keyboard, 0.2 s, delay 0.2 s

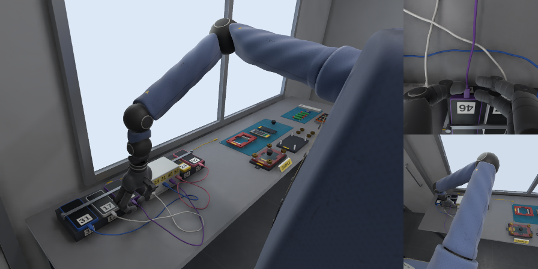R -219 659 736, -14 99 7, -67 -4 -74, 17, tips 0 -21 159, 15 19 160, -15 18 160. Base. Camera 707, 2 44 90, 100 -4 0

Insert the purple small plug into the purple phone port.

> d7 s5 x1
